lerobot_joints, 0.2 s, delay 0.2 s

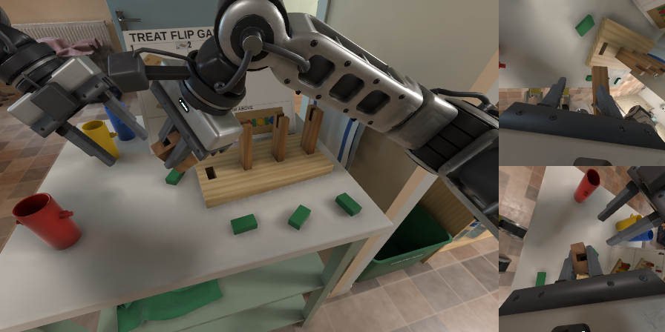R joints 81 16 -62 110 -102 82 -44, 389 89 172, 18 57 -80, 68 52 52, 18. L joints 81 53 -60 100 -68 92 69, 429 169 163, -6 -51 -86, 33 -82 47, 58. Torso joints 346. Base. Camera 124 -7 376, 74 -6 -67, -9 -100 0
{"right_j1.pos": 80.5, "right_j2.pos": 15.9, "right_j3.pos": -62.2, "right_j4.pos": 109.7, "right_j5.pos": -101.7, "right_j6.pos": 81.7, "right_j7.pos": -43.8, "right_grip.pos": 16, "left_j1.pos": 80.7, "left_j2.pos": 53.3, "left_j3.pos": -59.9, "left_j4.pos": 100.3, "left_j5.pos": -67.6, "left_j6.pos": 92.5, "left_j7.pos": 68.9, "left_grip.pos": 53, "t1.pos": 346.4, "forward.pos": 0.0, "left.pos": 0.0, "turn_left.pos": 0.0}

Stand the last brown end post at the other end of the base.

{"right_j1.pos": 83.8, "right_j2.pos": 16.0, "right_j3.pos": -58.7, "right_j4.pos": 106.5, "right_j5.pos": -102.0, "right_j6.pos": 85.8, "right_j7.pos": -17.8, "right_grip.pos": 7, "left_j1.pos": 81.8, "left_j2.pos": 65.3, "left_j3.pos": -55.8, "left_j4.pos": 114.8, "left_j5.pos": -79.2, "left_j6.pos": 90.1, "left_j7.pos": 50.4, "left_grip.pos": 53, "t1.pos": 346.3, "forward.pos": -0.2, "left.pos": 0.0, "turn_left.pos": 0.0}
